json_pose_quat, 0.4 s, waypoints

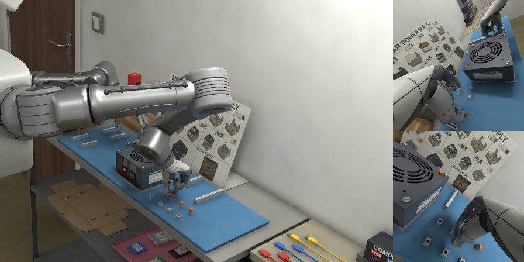R 563 -179 44, -1 0 -100, 100 -2 -1, 0, tips 18 40 122, 19 61 123, 7 47 73, -11 44 65. L 635 164 107, 0 0 -100, -63 78 0, 62, tips 12 -12 134, 25 -90 135, 6 -90 135, -11 -90 131. Base. Camera -435 -1270 922, 64 65 -41, 74 -67 9
{"right": {"position": [0.563, -0.179, 0.044], "rotation": [0.001, -0.713, -0.701, 0.002], "gripper": 0.000, "thumb": [0.018, 0.040, 0.122], "index": [0.019, 0.061, 0.123], "middle": [0.007, 0.047, 0.073], "ring": [-0.011, 0.044, 0.065]}, "left": {"position": [0.635, 0.164, 0.107], "rotation": [0.000, -0.335, 0.942, 0.003], "gripper": 0.062, "thumb": [0.012, -0.012, 0.134], "index": [0.025, -0.090, 0.135], "middle": [0.006, -0.090, 0.135], "ring": [-0.011, -0.090, 0.131]}, "base": [0.000, 0.000, 0.000]}

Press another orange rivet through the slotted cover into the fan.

{"right": {"position": [0.563, -0.178, 0.104], "rotation": [0.001, -0.713, -0.701, 0.003], "gripper": 0.001, "thumb": [0.018, 0.045, 0.120], "index": [0.020, 0.056, 0.121], "middle": [0.007, 0.048, 0.070], "ring": [-0.011, 0.046, 0.062]}, "left": {"gripper": 0.061, "index": [0.025, -0.089, 0.136]}}
